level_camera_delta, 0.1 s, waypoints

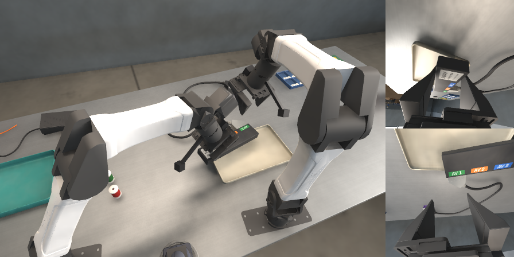R 199 501 516, -22 95 24, -81 -4 -59, 75. L 56 570 380, 35 90 27, -58 -2 82, 56. Camera 641, 0 76 65, 100 0 0

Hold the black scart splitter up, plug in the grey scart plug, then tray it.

R509496500501498498500 L518501498500505499489
